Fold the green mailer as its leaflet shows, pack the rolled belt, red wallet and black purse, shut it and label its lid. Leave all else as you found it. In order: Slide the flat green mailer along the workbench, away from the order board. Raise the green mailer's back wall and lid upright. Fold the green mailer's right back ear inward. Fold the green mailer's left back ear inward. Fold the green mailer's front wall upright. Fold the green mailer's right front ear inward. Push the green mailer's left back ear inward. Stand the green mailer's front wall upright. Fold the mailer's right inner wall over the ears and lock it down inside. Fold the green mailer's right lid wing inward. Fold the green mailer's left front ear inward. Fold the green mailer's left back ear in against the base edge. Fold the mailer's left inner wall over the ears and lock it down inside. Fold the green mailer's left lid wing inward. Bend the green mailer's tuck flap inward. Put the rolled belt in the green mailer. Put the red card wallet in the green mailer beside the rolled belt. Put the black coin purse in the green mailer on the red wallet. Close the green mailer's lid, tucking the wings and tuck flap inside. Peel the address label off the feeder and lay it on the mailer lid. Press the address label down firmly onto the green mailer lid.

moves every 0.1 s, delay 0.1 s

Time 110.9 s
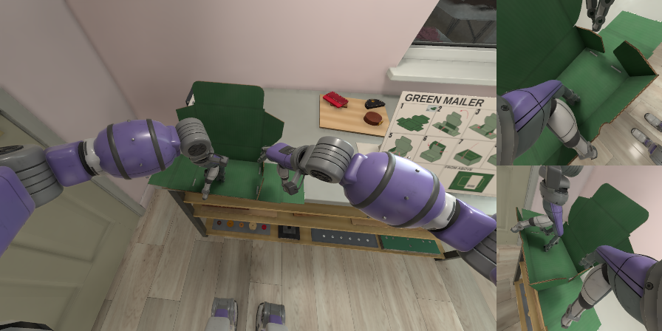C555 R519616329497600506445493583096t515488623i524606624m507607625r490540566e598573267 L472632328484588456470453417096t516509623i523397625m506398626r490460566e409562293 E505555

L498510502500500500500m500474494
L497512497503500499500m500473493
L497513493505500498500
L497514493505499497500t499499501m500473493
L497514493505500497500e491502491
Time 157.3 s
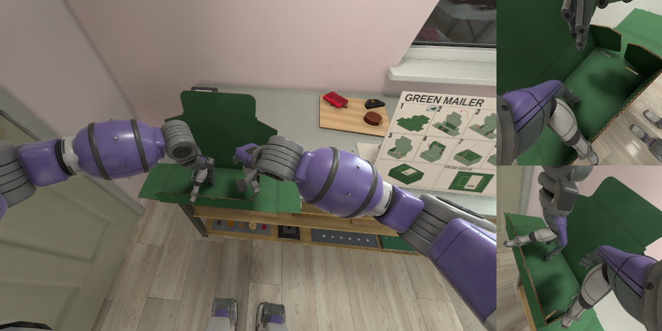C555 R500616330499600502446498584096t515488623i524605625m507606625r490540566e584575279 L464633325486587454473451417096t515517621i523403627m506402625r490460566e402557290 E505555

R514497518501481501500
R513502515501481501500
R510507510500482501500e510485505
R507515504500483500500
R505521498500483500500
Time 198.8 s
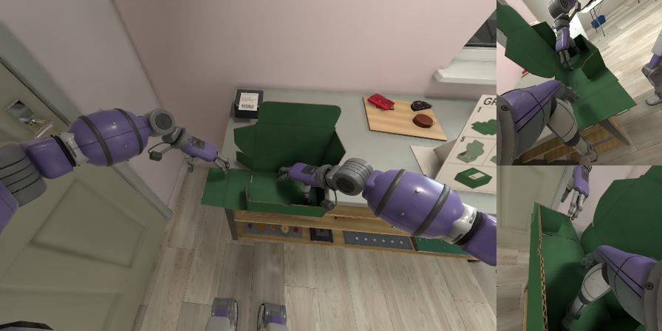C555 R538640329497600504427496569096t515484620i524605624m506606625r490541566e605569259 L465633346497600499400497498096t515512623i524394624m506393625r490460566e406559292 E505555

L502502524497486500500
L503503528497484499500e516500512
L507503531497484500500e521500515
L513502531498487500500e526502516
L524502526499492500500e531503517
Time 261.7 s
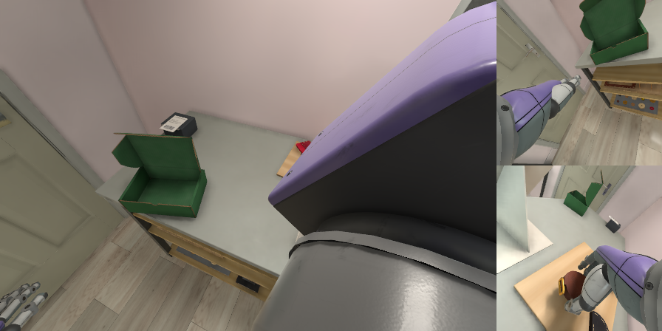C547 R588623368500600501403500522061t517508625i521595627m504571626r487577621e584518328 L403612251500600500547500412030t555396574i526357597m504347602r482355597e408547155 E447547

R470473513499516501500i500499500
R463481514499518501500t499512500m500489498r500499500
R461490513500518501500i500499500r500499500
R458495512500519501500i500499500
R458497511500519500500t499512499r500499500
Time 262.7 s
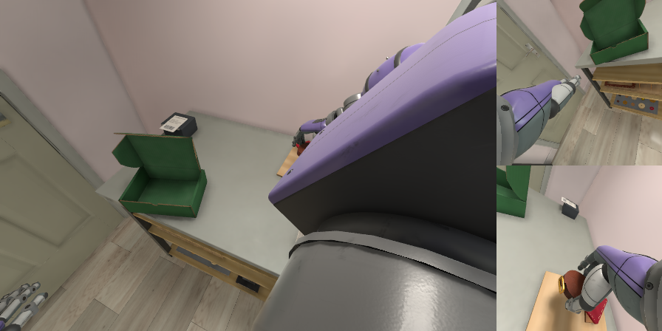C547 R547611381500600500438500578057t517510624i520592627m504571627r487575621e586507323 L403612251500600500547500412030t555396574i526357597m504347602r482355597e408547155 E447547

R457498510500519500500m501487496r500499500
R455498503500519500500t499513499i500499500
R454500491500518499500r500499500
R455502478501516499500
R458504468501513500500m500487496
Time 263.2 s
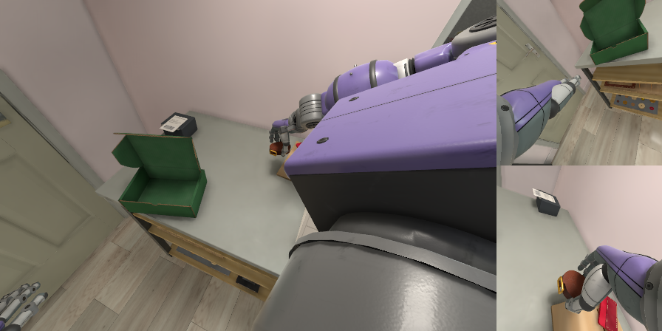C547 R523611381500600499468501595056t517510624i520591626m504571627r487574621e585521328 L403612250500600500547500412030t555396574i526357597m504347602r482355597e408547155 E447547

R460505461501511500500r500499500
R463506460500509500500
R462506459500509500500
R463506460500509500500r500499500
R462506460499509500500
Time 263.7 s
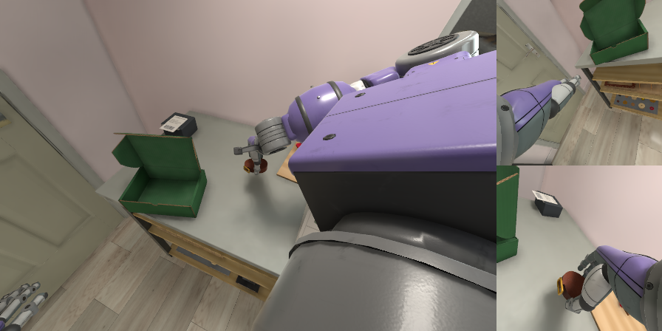C547 R502614360500600501486499599056t517510624i520591626m503571627r487573621e571533338 L403612251500600500547500412030t555396574i526357597m504347602r482355597e408547155 E447547

R461506460499509500500
R459504463500506499500e448531516
R457502468500501499500e447527511
R452500471500496500500e447524507
R451499476500492500500e451519503
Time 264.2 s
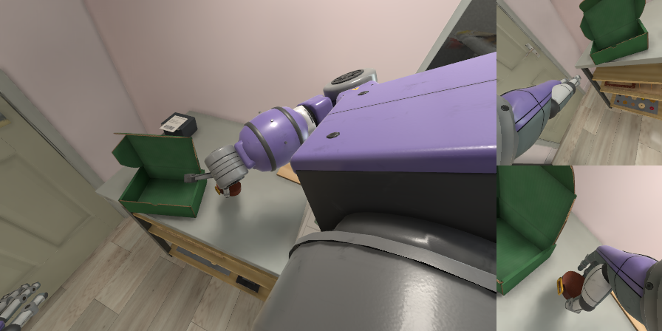C547 R480616340500600500495500600056t517510624i520591626m503571627r487572621e545549345 L403612250500600500547500412030t555396574i526357597m504347602r482355597e408547155 E447547

R448498481500489500500e452514500
R447497485500489500500
R449498498499493500500
R453499516500498500500
R460504529500502500500e473500497
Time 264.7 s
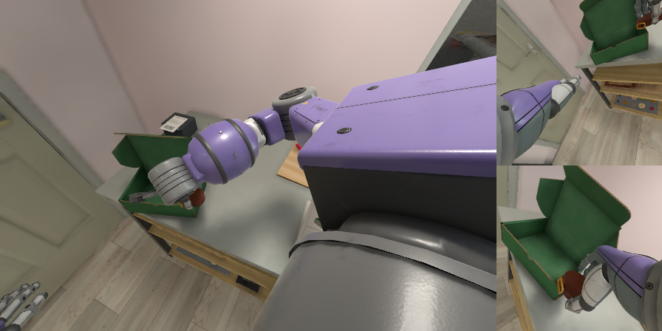C547 R452615335500600500480500598056t517510624i520591626m503571627r487572621e522554344 L403612251500600500547500412030t555396574i526357597m504347602r482355597e408547156 E447547

R469513533500503501500e480501497
R481521529500502501500e489504496
R493524521
R500520512
R503511504
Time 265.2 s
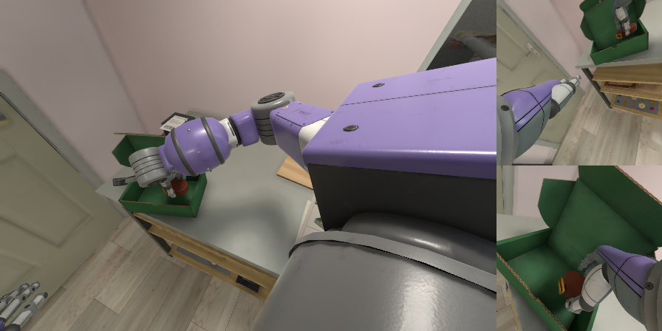C547 R440624348501600500484501599056t517510624i520591626m503571627r487572621e516556342 L403612251500600500547500412030t555396574i526357597m504347602r482355597e408547155 E447547

hold
hold
hold
R500510502
R500521504
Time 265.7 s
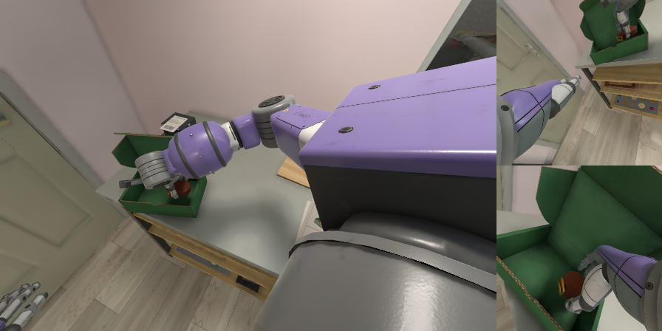C547 R441625349500600500483500599056t517510624i520591626m503571627r487572621e516557342 L403612251500600500547500412030t555396574i526357597m504347602r482355597e408547155 E447547

R500528505
R500528505
R500524502
R501518501e496505497
R500509500
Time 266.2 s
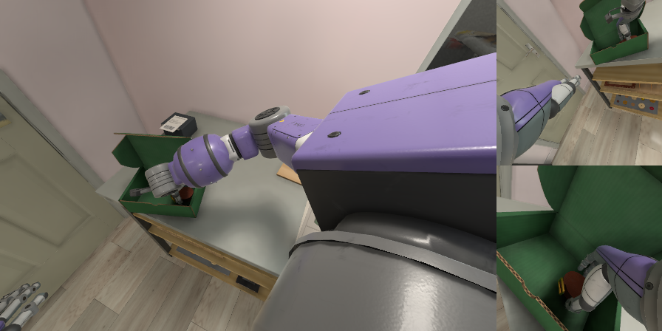C547 R441639351500600500483500599056t517510624i520591626m503571627r487572621e514563339 L403612251500600500547500412030t555396574i526357597m504347602r482355597e408547155 E447547

R500502500
Rm501487497
hold
Rr500501500
R500501500t498506500i500502500m500497498r500507501
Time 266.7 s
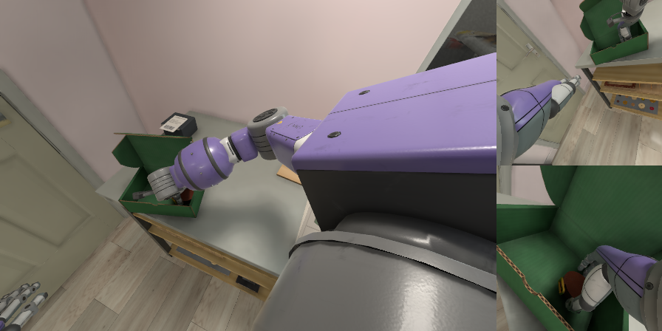C547 R441640351500600500483500599056t517510624i520591626m504570628r487572621e514562339 L403612251500600500547500412030t555396574i526357597m504347602r482355597e408547155 E447547

Rt498494501i500505500m500513500r500518501
Rt498486500i501508499m500526498r500519501
Rt498487499m501523498r500519499
Rt499490499m501520497r500512499
Rt500496500i500501500m501511498
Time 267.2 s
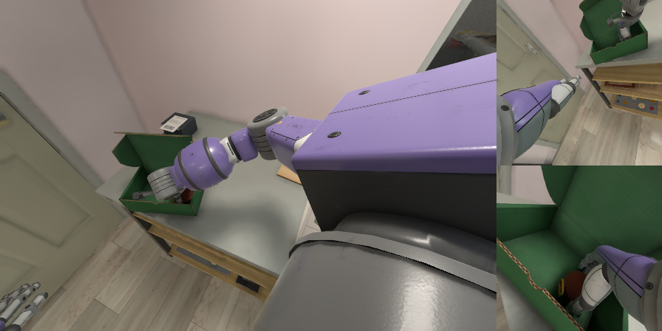C547 R441640351500600500484500599085t515496624i521599625m504595626r487595622e514563339 L403612251500600500547500412030t555396574i526357597m504347602r482355597e408547155 E447547

Rm500504499
R500498500m500499500
R500487499t500501500
R500475498
R499465496
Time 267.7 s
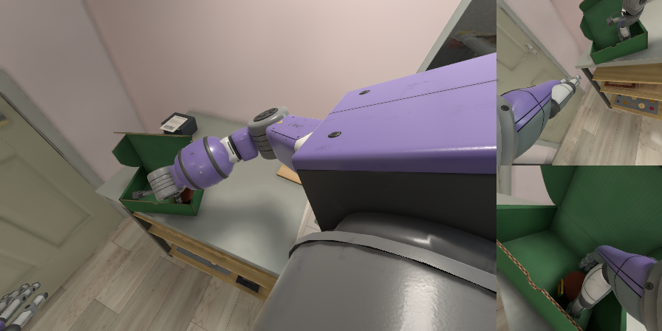C547 R441636350500600500483500599090t515494625i521599626m504600625r487599622e515561340 L403612251500600500547500412030t555396574i526357597m504347602r482355597e408547155 E447547

R500459492
R503457485500499500500e505482509
R510462478500497499500
R520475467500494499500
R530489462500492500500
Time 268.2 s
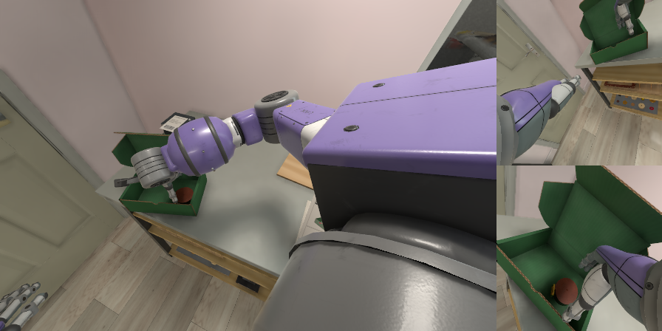C547 R444616343500600500481500598090t515494625i521599626m504600625r487599622e519553344 L404612250500600500547500412030t555396574i526357597m504347602r482355597e408547155 E447547

R540498467e526499503
R544499479499501499500e528497503
R543499499499509499500e530495502
R541500517499516499500e532493502
R540500526500519500500e532490501
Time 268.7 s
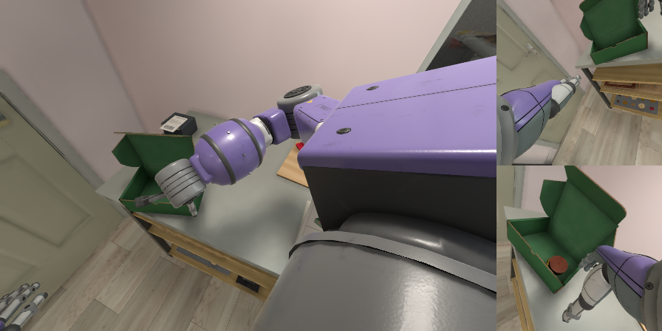C547 R465614333500600500483500599090t515494625i521599626m504599625r487599622e535552345 L403612251500600500547500412030t555396574i526357597m504347602r482355597e408547156 E447547

R540500527500520500500e532489500
R540499530500519500500e533486499
R542498535500517499500
R542498537500515499500
R542497539500514500500
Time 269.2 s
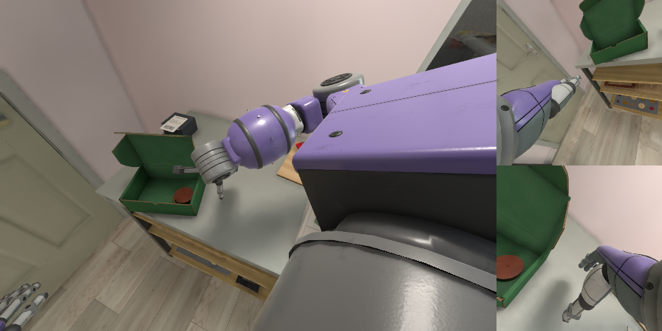C547 R486614349500600500517500599090t515494625i521599626m504599625r487599622e554544344 L403612251500600500547500412030t555396574i526357597m504347602r482355597e408547155 E447547

R541497539500513500500
R540497539500512500500
R540497539500512499500
R541497539500512499500
R540497538501512500500
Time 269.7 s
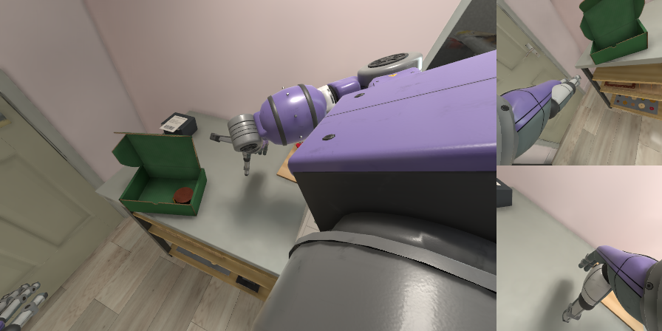C547 R508612370500600500539500592090t515494625i521599626m504599625r487599622e568534340 L403612251500600500547500412030t555396574i526357597m504347602r482355597e408547155 E447547

R539498536501513500500
R539500533500513500500
R540502532500514500500
R540504528501516500500
R540507526501517500500
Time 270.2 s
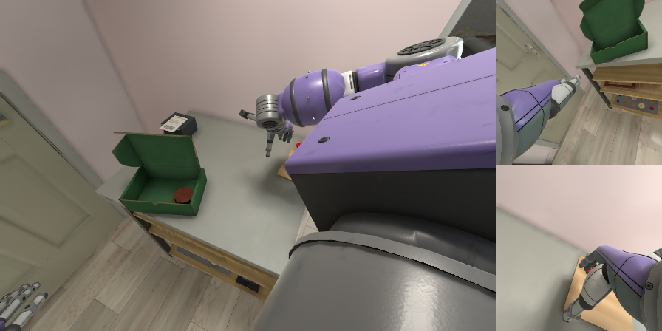C547 R529612389500600500561500579090t515494625i521599626m504599625r487599622e574530337 L403612251500600500547500412030t555396574i526357597m504347602r482355597e408547155 E447547

R538508523500516500500
R538508522500516499500
R538508522500517499500
R537508521500517500500
R536508521501516500500
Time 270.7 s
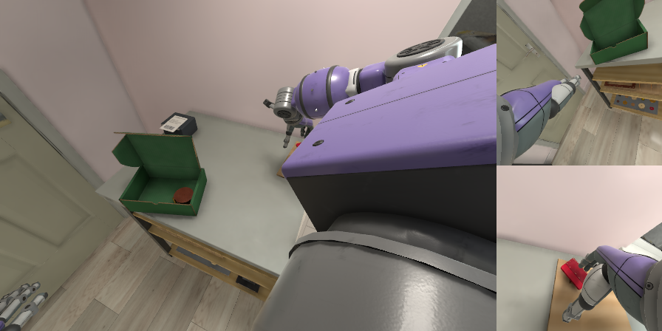C547 R550616401500600499582500557090t515494625i521599626m504599625r487599622e573531337 L403612251500600500547500412030t555396574i526357597m504347602r482355597e408547155 E447547

R536508521501515499500
R532507518500513499500
R524505513500510500500
R513503507501506500500
hold
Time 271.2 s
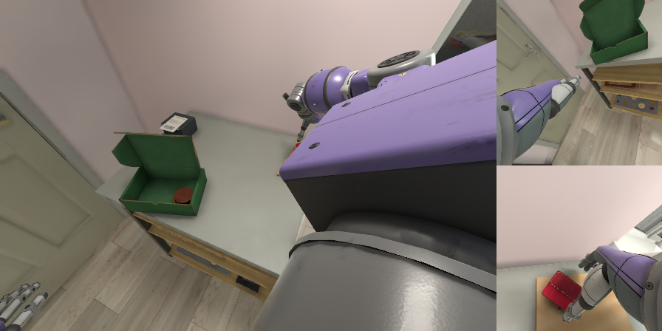C547 R566620410500600500593500536090t515494625i521599626m504599625r487599622e568536339 L403612250500600500547500412030t555396574i526357597m504347602r482355597e408547155 E447547

hold
hold
hold
R500512501500501500500t500497500i500503500m500503501r500503500
R500524501499502500500t500496499i500504499m500504500r500504500
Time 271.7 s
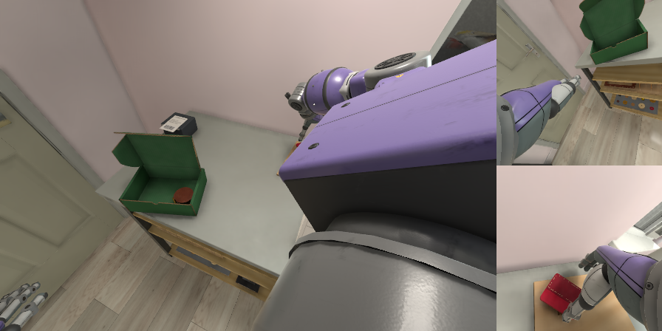C547 R566620410500600501594500535090t515494625i521599626m504600625r487600622e567537340 L403612251500600500547500412030t555396574i526357597m504347602r482355597e408547155 E447547

R500530501m500503500r500504500
R500529500500501500500
R500525500
R500520500
R500512500
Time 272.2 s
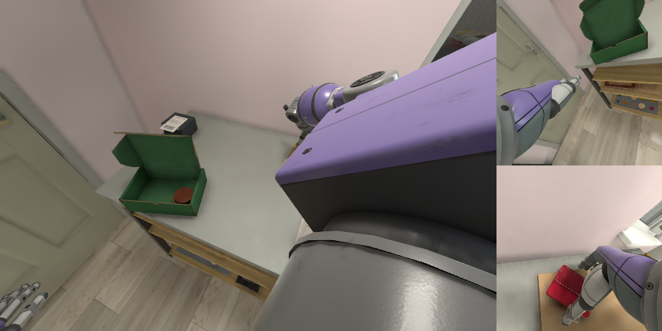C547 R566635410500600500594500533096t515490624i521599626m504603625r487604622e560547341 L403612251500600500547500412030t555396574i526357597m504347602r482355597e408547155 E447547

hold
hold
hold
R500501500t500508501i500500499m500494500r500495500
R500502500i500500499
R500502500i500501499r500495500
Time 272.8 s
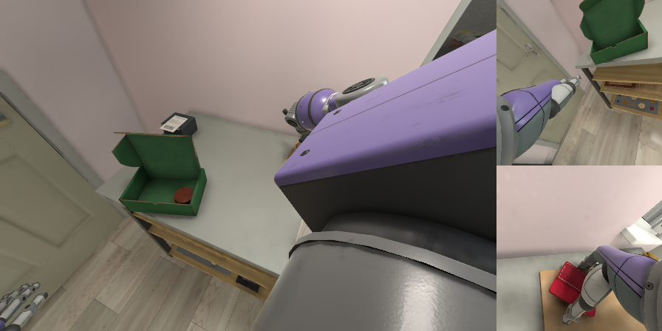C547 R566637410500600500594500533086t515496624i521596627m504599625r487600622e559548341 L403612251500600500547500412030t555396574i526357597m504347602r482355597e408547155 E447547

Rt500505500m500495500r500495500
Rt500504500i500504498m500495500r500495500
Rt500504500i500506498m500495500r500495500
Rt500504500i500509498m500495501r500495500
Rt500504500m500495501r500495500
Rt500504500m500495500r500495500
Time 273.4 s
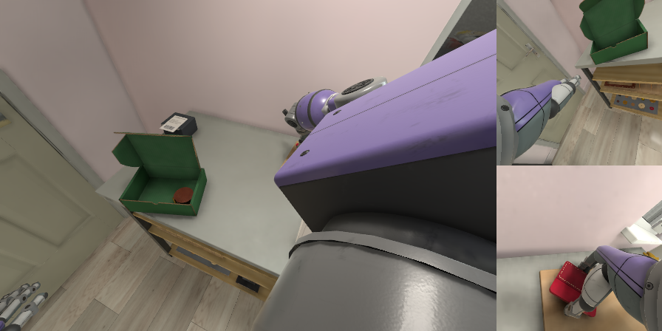C547 R566638411500600500594500533077t515503625i521598626m504591625r487592622e559548341 L403612251500600500547500412030t555396574i526357597m504347602r482355597e408547155 E447547

Rt500501500m500500499r500495500
Rt500506500i500499500m500499499r500502500
Rt500513500i500495501m500497500
Rt501518500i500493502m500495500
R500498500t500515500m500494500r501500500
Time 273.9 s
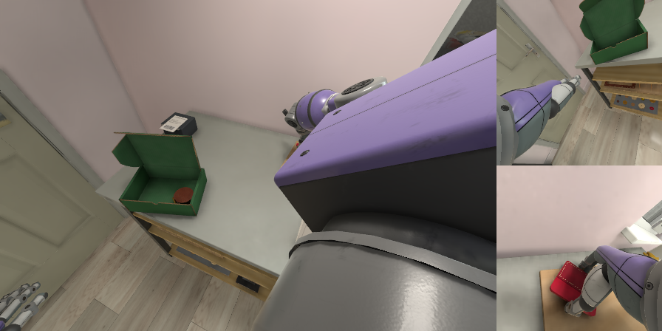C547 R566638411500600500594500533070t516508625i521595627m504591625r487591622e559548341 L403612251500600500547500412030t555396574i526357597m504347602r482355597e408547155 E447547

R500490500t500514499i500497500m500490499r500497500
R500480500i500496501m500489499
R501471500i500495501m500488499
R498468499t499513498i500496500m500488499r500497500
R488468496500496500500
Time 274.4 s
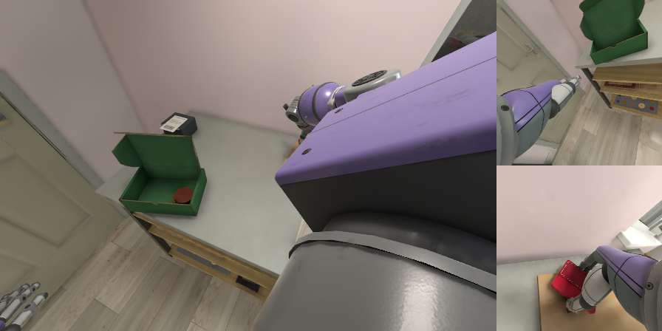C547 R566628410500600500594500533065t516511625i521593628m504589625r487590622e565540340 L403612251500600500547500412030t555396574i526357597m504347602r482355597e408547155 E447547

R476472491500491500500
R464480486500487500500t499515499i500499499m501492499r500497500
R455488483500484500500
R451491482500482500500
R451492481499482500500i500500499r500499500
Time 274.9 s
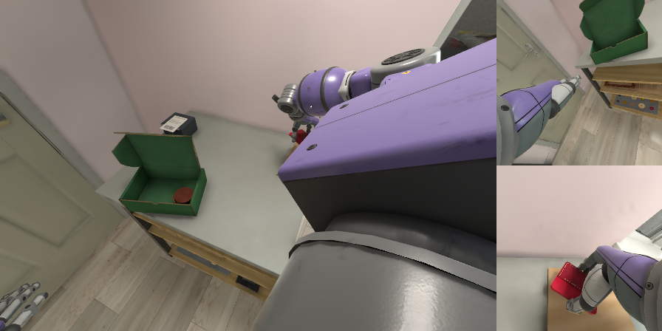C547 R549617404500600501585499552064t515510624i520590628m504587625r487587622e570534339 L403612251500600500547500412030t555396574i526357597m504347602r482355597e408547156 E447547

R451492481499482500500
R450492481500482501500
R450492479500482501500
R452493476499482500500
R456495471499483500500
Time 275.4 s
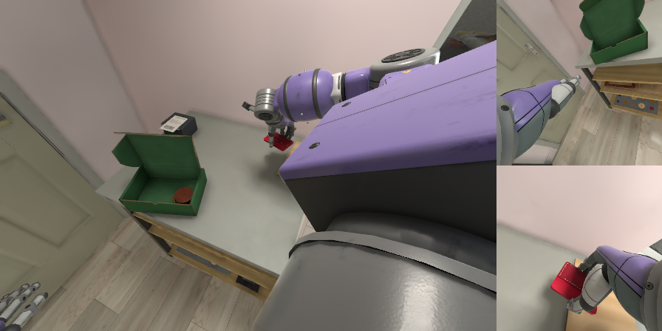C547 R523612393500600501563500577064t515510625i520590628m504587625r487588621e568535340 L403612251500600500547500412030t555396574i526357597m504347602r482355597e408547155 E447547

R459497467500485500500
R462499463500486500500e491505504
R463500461499486500500e489505505
R464500460500486501500
R466500460500486500500
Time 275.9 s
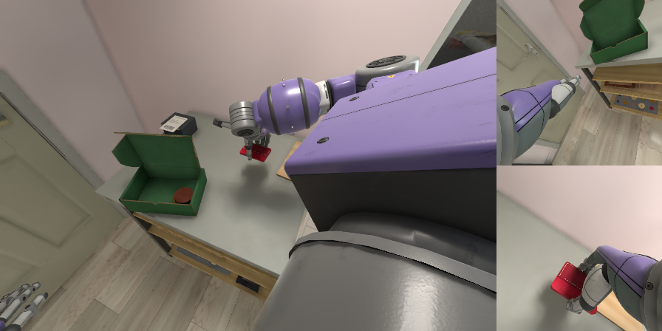C547 R502611374500600500540500592064t515510625i520590628m504587625r487588621e562539342 L404612250500600500547500412030t555396574i526357597m504347602r482355597e408547155 E447547

R466500460499486500500
R465500461499487500500
R465500461500487500500
R464501461500486500500e471515504
R463503461499484500500e468515503
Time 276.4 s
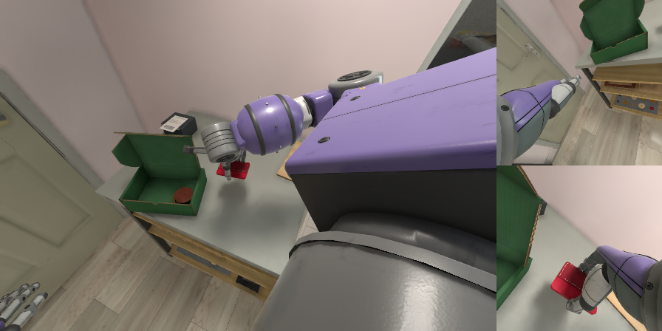C547 R483611353500600501515499599064t515510625i520590628m504587625r487588621e550547344 L403612250500600500547500412030t555396574i526357597m504347602r482355597e408547155 E447547

R461503463499483500500e466517501
R461506465499483500500e465518499
R459505466500483501500e463516498
R457505470500484501500e461514496
R455504479500487500500e461512494
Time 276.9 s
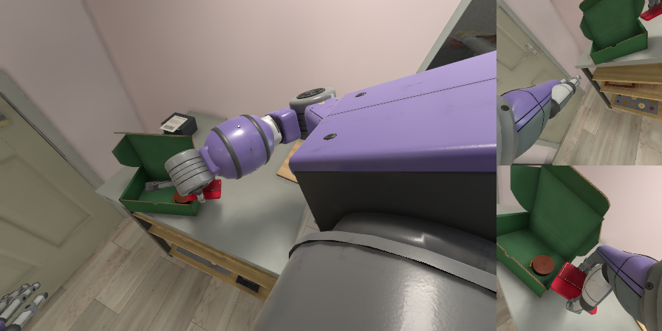C547 R462614334500600500484500599064t515510625i520590628m504587625r487588621e530556344 L404612250500600500547500412030t555396574i526357597m504347602r482355597e408547155 E447547

R453503497500494500500e462507493
R452502513500501500500e463503493
R452501522500504501500e463500493
R453500525500505501500
R452499527500506501500i500501499
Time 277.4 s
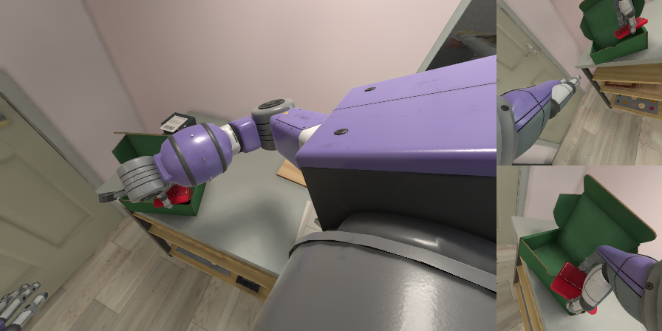C547 R437615336500600500479500598064t515510625i520590628m504587625r487588621e510558340 L404612250500600500547500412030t555396574i526357597m504347602r482355597e408547155 E447547

R454501527500506501500
R462510526500505501500
R472518524500504500500
R485523520e484503489
R497522514
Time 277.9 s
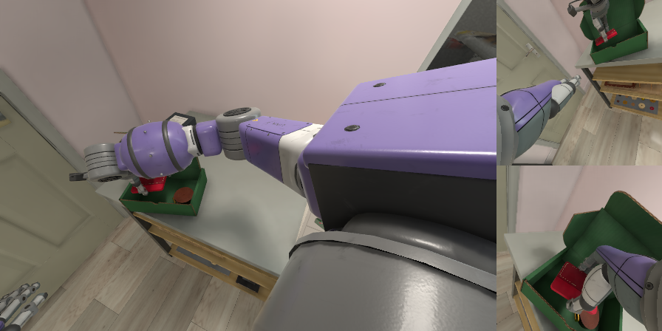C547 R417620349501600499488501599064t515510625i520590628m504587625r487588621e494559332 L404612250500600500547500412030t555396574i526357597m504347602r482355597e408547155 E447547

R501514508
hold
hold
hold
R500511502
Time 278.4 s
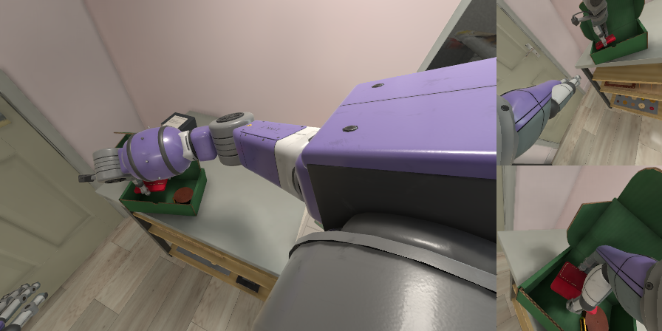C547 R417625352500600500488500599064t515510625i520590628m504587625r487588621e494560331 L403612251500600500547500412030t555396574i526357597m504347602r482355597e408547155 E447547

R499522504
R498529505
R496527505
R498524503
R499517501
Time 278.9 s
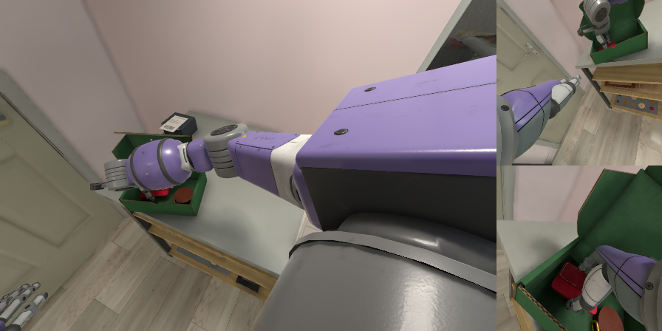C547 R416638354501600499488501599064t515510625i520590628m504587625r487588621e490565326 L403612251500600500547500412030t555396574i526357597m504347602r482355597e408547155 E447547

R500510500
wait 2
Rt500511499m500494499
Rt500504500m500498500r500499500
Rt500499500m500501500r500501500
Rt500499500i500502500r500502500
Rt500499500m500502500r500503500
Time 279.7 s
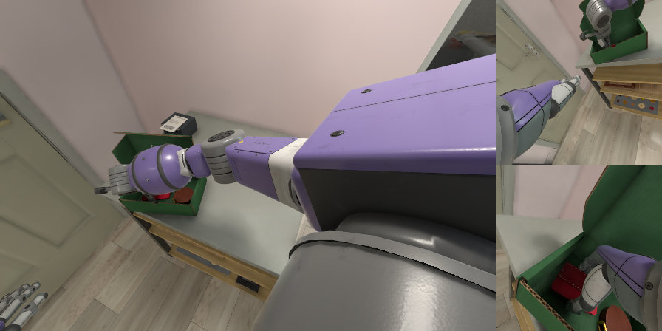C547 R416640354500600500488500599067t515507624i520590628m504588625r487588622e490566325 L403612251500600500547500412030t555396574i526357597m504347602r482355597e408547155 E447547

Rt500499500m500503500r500503500
Rt500494500i500504499m500508500r500507500
Rt500487500i500510498m500509500r500509500
Ri501515496
Rt500494500i501518495m500503500
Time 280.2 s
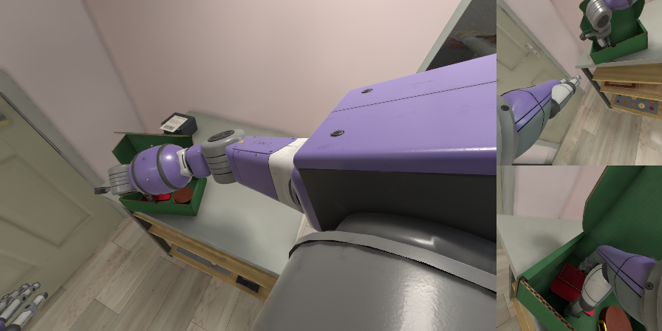C547 R416640354500600500488500599088t515495625i520598627m504598625r487598622e490566325 L403612251500600500547500412030t555396574i526357597m504347602r482355597e408547155 E447547

R500498500i501509498
R500488499i500502500
R500476498t500501500e506488512
R500465496e507484515
R501461493500499500500e507484514
